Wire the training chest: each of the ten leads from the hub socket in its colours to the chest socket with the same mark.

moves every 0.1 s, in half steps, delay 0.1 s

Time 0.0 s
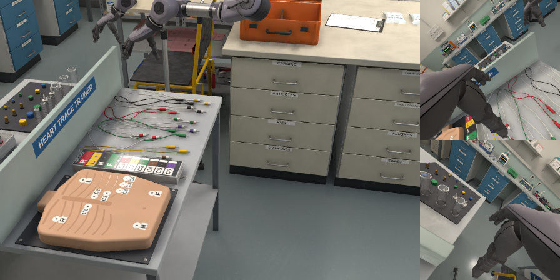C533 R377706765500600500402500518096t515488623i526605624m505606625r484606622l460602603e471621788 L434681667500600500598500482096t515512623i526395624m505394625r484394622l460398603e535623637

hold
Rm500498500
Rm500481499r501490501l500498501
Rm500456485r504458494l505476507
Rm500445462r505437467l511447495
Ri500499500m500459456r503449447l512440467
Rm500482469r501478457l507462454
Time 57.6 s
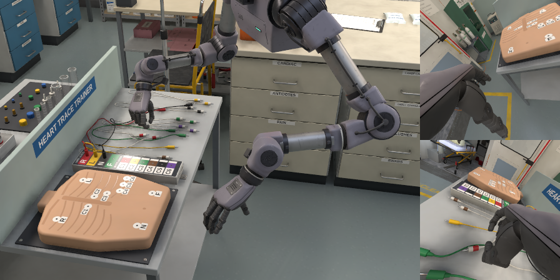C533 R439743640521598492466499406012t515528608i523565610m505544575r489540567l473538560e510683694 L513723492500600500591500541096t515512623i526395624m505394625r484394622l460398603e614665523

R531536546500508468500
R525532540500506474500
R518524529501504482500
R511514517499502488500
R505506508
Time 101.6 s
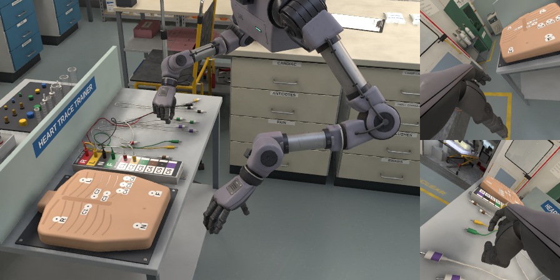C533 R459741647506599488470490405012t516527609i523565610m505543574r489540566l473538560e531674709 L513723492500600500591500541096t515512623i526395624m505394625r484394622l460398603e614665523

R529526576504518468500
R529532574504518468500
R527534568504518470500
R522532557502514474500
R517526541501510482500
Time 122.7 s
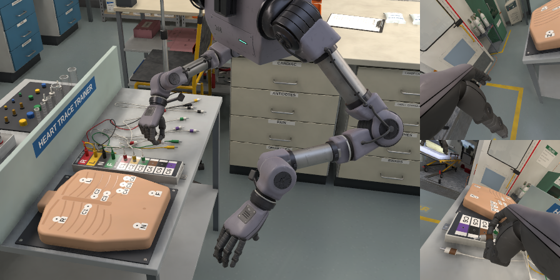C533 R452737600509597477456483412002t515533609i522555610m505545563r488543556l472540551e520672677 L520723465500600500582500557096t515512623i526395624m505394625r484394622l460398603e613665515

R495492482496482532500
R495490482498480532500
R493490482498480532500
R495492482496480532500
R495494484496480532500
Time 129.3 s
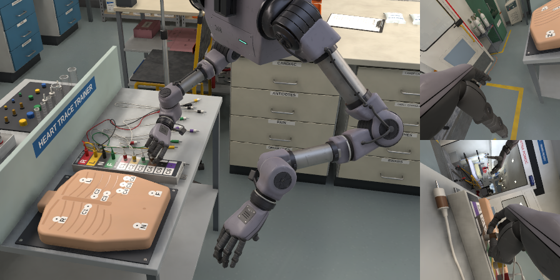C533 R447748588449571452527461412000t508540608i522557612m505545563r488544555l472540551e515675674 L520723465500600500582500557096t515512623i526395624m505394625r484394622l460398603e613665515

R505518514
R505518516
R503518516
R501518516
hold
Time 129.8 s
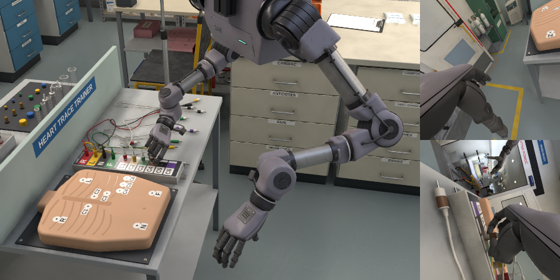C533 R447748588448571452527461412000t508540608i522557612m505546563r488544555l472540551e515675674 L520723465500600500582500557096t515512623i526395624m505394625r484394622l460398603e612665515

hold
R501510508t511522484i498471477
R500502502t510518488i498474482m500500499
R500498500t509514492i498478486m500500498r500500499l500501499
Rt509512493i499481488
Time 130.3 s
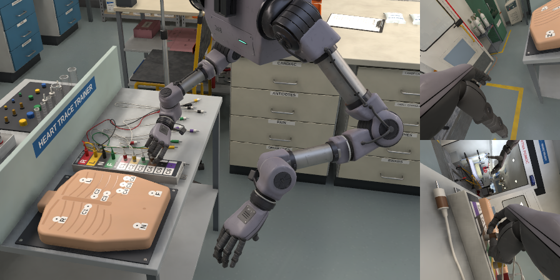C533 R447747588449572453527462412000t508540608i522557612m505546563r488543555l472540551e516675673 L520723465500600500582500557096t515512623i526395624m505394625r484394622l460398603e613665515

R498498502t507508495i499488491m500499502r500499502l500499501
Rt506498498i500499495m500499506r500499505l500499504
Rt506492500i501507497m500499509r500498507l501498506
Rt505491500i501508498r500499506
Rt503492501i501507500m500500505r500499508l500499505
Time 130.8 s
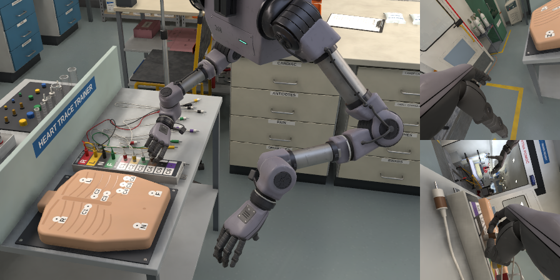C533 R447747588449572453527462412003t514534608i522560609m505544568r488542561l473539555e516676673 L520723465500600500582500557096t515512623i526395624m505394625r484394622l460398603e613665514

Rt501496500i500503500m500500505r500499508l500499504
Rt500499500m500500506r500499507
Ri500499500m500501506r500499504
R502498498502500502500m500500506
R506494500506500506500r500499500
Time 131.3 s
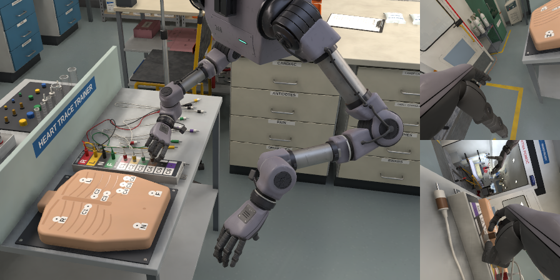C533 R447747588449572453527462412011t515528608i522565609m505544574r489540570l473538559e516675674 L520724465500600500582500557096t515512623i526395624m505394625r484394622l460398603e613665515

R514486503515500509500m500500503r500500499
R521480509521500509500t500499500i500501500m500500499r500500497
R523474519524502504500m500500497r500501497
R518472525526504496500m500500496
R508478530521508483500r500500499
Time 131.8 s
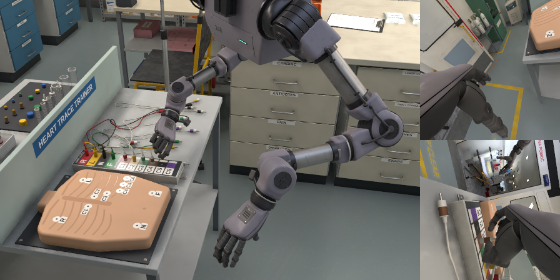C533 R452742591445576465529477407012t515528608i523565609m505544576r489540567l473538559e527673670 L520723465500600500582500557096t515512623i526395624m505394625r484394622l460398603e613665515

R498486530514510471500r500500499
R492492531512512467500
R490496531512512465500
R494500528510510465500
R494502530510510465500
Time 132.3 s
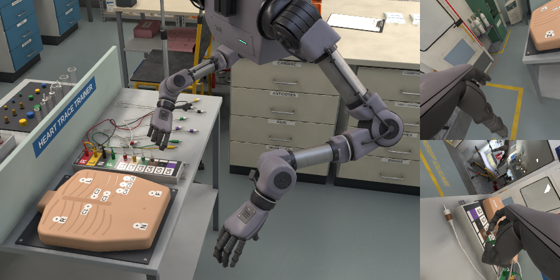C533 R452740600466592479515484403012t515527608i523565609m505544574r489540566l473538559e527671673 L520723465500600500582500557096t515512623i526395624m505394625r484394622l460398603e613665515

R494504530510510465500
R492506529512510465500
R492506529512510465500
R494506530512512465500
R494506530510510465500
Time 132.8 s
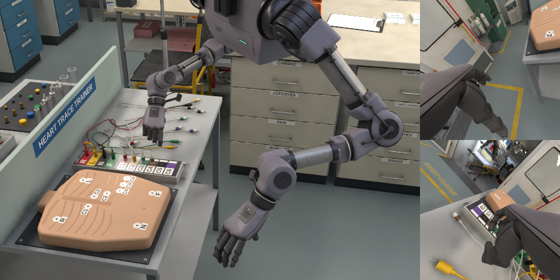C533 R451741608495599490502490400012t515527608i523565609m505544574r489540566l473538559e513670682 L520723465500600500582500557096t515512623i526395624m505394625r484394622l460398603e613665515

R494506528510510465500
R494510528510510465500
R494514530510510465500
R494524530510510465500
R494530530510510467500
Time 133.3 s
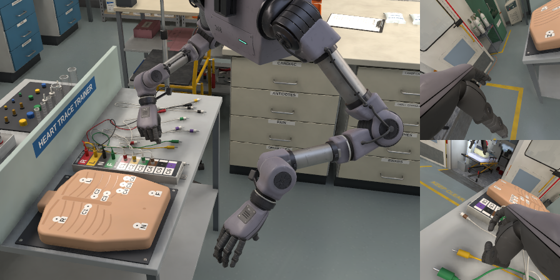C533 R451744616525597498491500400012t515527608i523565609m505544574r489540566l473538559e498668688 L520723465500600500582500557096t515512623i526395624m505394625r484394622l460398603e613665515

R494532526510510469500
R495528522508508473500
R497522516505506482500
R499514510503502490500
hold
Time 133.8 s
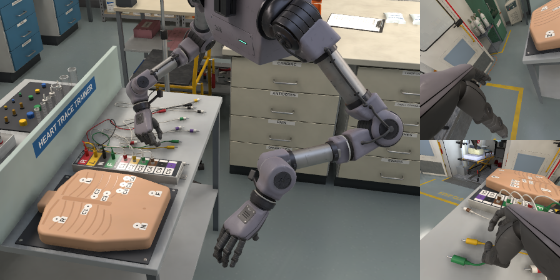C533 R451751622547588501485510402012t515527608i523565609m505544574r489540566l473538559e490670686 L520723465500600500582500557096t515512623i526395624m505394625r484394622l460398603e613665515

R500502500502500498500
R500500502
hold
R500500500
R508504499
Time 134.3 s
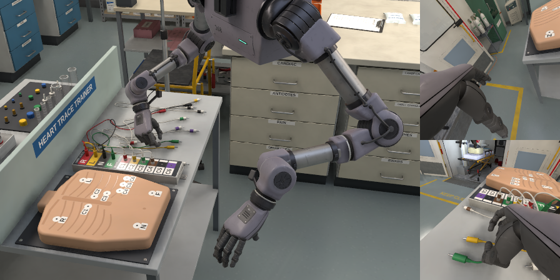C533 R451751623548588502485511402012t515527608i523565609m505544574r489540566l473538559e489671685 L520723465500600500582500557096t515512623i526395624m505394625r484394622l460398603e613665515

R520508501
R534516502500502500500
R540524501
R532528500500502500500
R516526499
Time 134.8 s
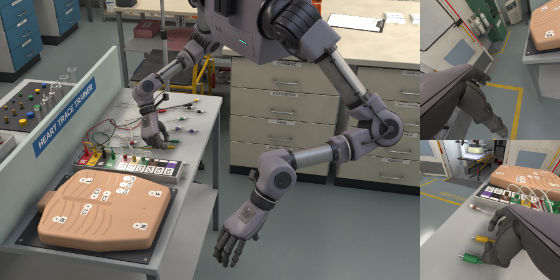C533 R458755623548588502484511402012t515527608i523565609m505544574r489540566l473538559e495672684 L520723465500600500582500557096t515512623i526395624m505394625r484394622l460398603e613665515

R504522500
R500518500
hold
Rt500501500
Rt500504500i500497501
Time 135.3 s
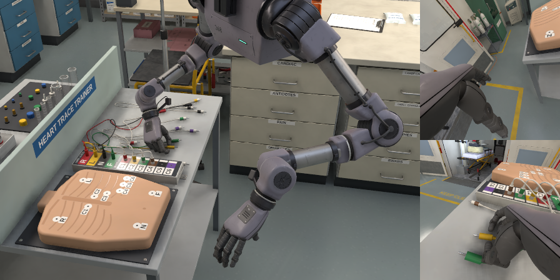C533 R459759623548588502484511402012t516527608i523565609m505544574r489540566l473538559e497674681 L520723465500600500582500557096t515512623i526395624m505394625r484394622l460398603e613665515

Rt500505500i500496501
hold
R502504502i500496500
Rt500502500i500496500
Ri500496501
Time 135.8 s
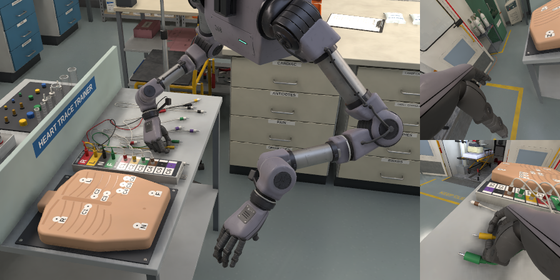C533 R459759623548588502484511402005t516532608i522560609m505544574r489540566l473538559e497674681 L520724465500600500582500557096t515512623i526395624m505394625r484394622l460398603e613665515

Rt499502501i499496501
R502504502500500500500t499499500i500501500
Rt500502499i500498498m500500499r500500499l500500499
Rt500505498i500495497m500500497r500500497l500500497
Rt500507498i499492497
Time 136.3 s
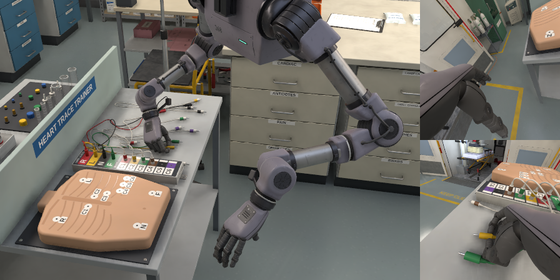C533 R459759623548588501484510402002t516533607i522557608m505544574r489540565l473538559e497674681 L520724465500600500582500557096t515512623i526395624m505394625r484394622l460398603e613665515

Rt500507498m500500497r500500497
Rt500507498m500500497r500500497l500500498
Rm500500497l500500498
Rt500508498m500500497r500500497l500500498
Rm500500497l500501498
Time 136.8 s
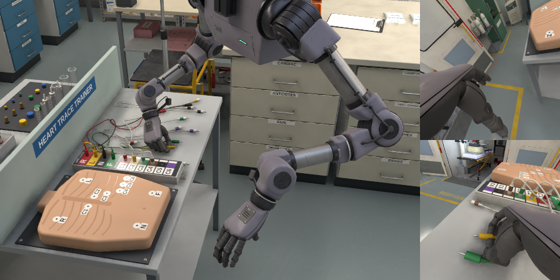C533 R459759623548588501484511402001t516534607i522556608m505544569r489540561l473538555e497674681 L520724465500600500582500557096t515512623i526395624m505394625r484394622l460398603e613665515

Ri499493497m500500497r500501497l500501498
R502498500t501511496i499490495m500500497l500501498
R502488500t501512495i499489494m500500497r500501498l500501498
R498470496500500502500t502513494i499488493m500501498r500501498
R489452493498500504500t502509497i499492496m500501498l500501499
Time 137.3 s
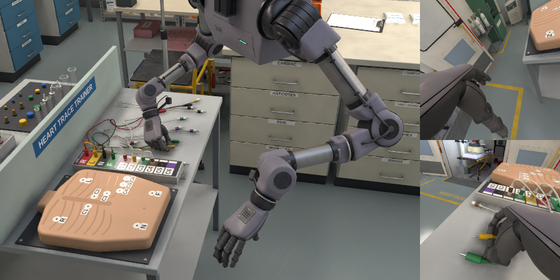C533 R459757623548588502484511402000t514535608i522555609m505544564r488541557l472539552e497673682 L520723465500600500582500557096t515512623i526395624m505394625r484394622l460398603e613665515

R477440479497498510500t502506498i500495498r500501499l500501499
R463432462495496520500
R450432447496496526500r500501500
R442436440494496530500
R438444436492496533500
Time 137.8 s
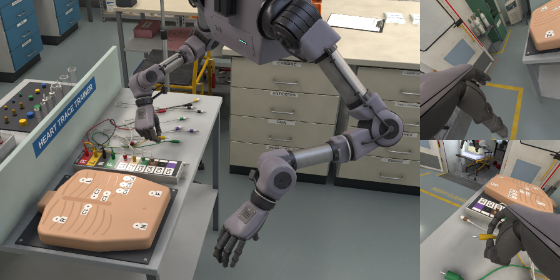C533 R449741614533594500485505401001t514534608i522556609m505545562r488543556l472540551e495670687 L520723465500600500582500557096t515512623i526395624m505394625r484394622l460398603e613665515

R438454434492494535500i500494496
R437464432494494536500i500494497
R435472430494494536500
R433478430492494537500
R434484434492494537500
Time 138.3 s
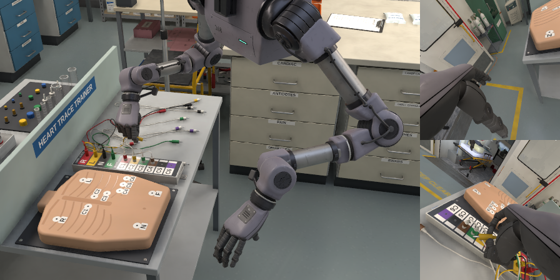C533 R431731596502600495490495401001t515534608i522556609m505545562r488543556l472540551e496680672 L520723465500600500582500557096t515512623i526395624m505394625r484394622l460398603e613665515

R434486434493494539500
R435488432493494539500
R435488432492496537500t502508497i500492496
R435490432494496536500t502509496i499491495
R433492432494494538500t502511495i499490494
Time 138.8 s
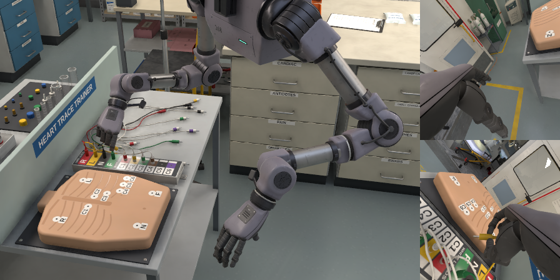C533 R413728579470595488498487401001t515534608i522555609m505545562r488543556l472540551e495688650 L520723465500600500582500557096t515512623i526395624m505394625r484394622l460398603e613665515

R435494432492494537500t502512494i499489493
R433498432492494537500t502513493i499488492
R436502434492496537500
R444514444494496532500t503513494
R461532460495496522500t504513494
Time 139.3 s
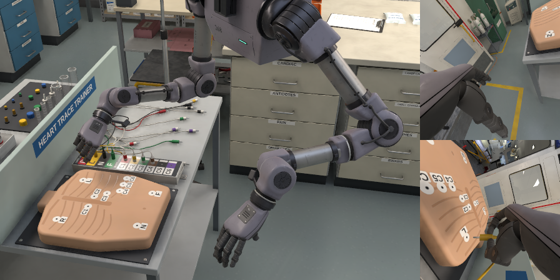C533 R394726560442579480508482402000t513535608i522555609m505545562r488543556l472540551e490690631 L520723465500600500582500557096t515512623i526395624m505394625r484394622l460398603e613665515

R479540479497498514500
R493534492
R500522498t503511495i499490494
R500510500t503507497i499494497
Rt503506498i500495498
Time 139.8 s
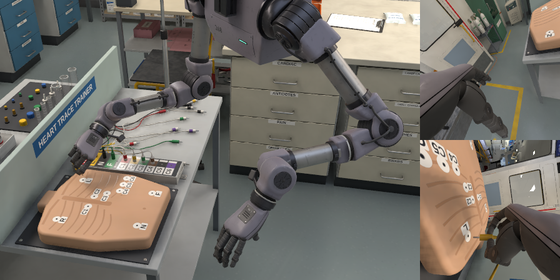C533 R390734556435573478511481403000t513535608i522555609m505545562r488543556l472540551e487690626 L520723465500600500582500557096t515512623i526395624m505394625r484394622l460398603e613665515

Ri500495497
hold
R502504502496500496500
R502510504486500493500
R500514502482500493500
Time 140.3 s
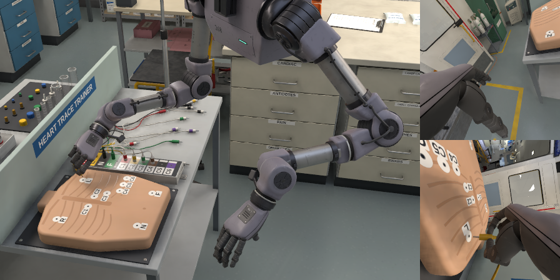C533 R390734556436573476511478403001t514534608i522555609m505545562r488543556l472540551e487690627 L520723465500600500582500557096t515512623i526395624m505394625r484394622l460398603e613665515

R496512498
R494510494
R493508492
R500506498
R508504501
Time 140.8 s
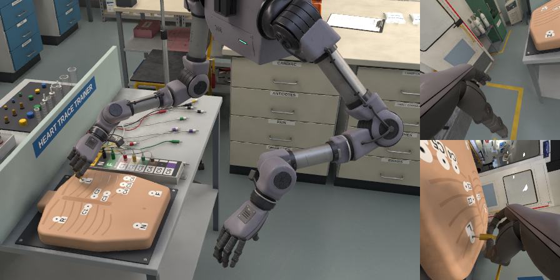C533 R389737555438573471511472405001t514534608i522555609m505545562r488543556l472540551e484690629 L520723465500600500582500557096t515512623i526395624m505394625r484394622l460398603e613665515

R512504505t502507497
R512502505t502506497
R512502505t502507497
R514504505t503508496i500493496
R512502505t503509496i499491495
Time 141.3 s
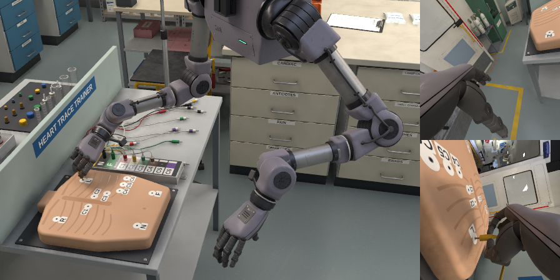C533 R391737556438573471511472405001t514534608i522556609m505545562r488543556l472540551e486690630 L520723465500600500582500557096t515512623i526395624m505394625r484394622l460398603e613665515

Rt503511495i499490494
Rt503513494i499488493
Rt504514493i499487492
R502502500t504512495i499489494
R502504500t504514493i499487492
